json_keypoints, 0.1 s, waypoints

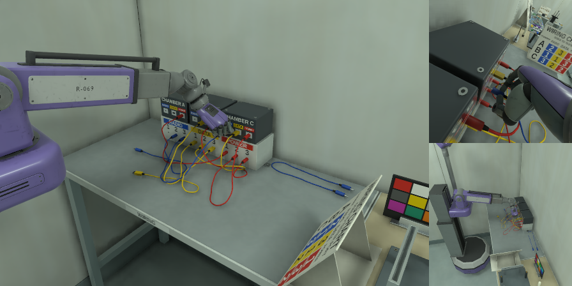R 706 -40 884, 28 13 -95, 14 -99 -9, 0, tips 18 36 104, 19 58 104, 7 33 70, -8 29 64, -17 31 57. Base. Camera -87 -808 1423, 62 63 -46, 71 -71 -2
{"arm": {"points": [672.2, -55.6, 998.5, 704.5, -30.4, 885.3, 707.4, -50.1, 883.4], "thumb": [18.1, 36.3, 103.7], "index": [18.8, 58.3, 103.9], "middle": [7.1, 32.8, 70.3], "ring": [-7.7, 29.4, 64.0], "little": [-17.4, 30.7, 56.9]}, "base": [0.0, 0.0, 0.000]}

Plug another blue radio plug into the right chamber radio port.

{"arm": {"points": [668.1, -55.3, 998.1, 700.7, -30.8, 884.8, 703.7, -50.5, 883.1], "thumb": [19.3, 40.7, 100.9], "index": [20.0, 51.8, 100.2], "middle": [7.0, 32.7, 71.1], "ring": [-8.3, 29.1, 63.7], "little": [-16.8, 30.7, 57.4]}, "base": [0.5, -0.1, 0.000]}
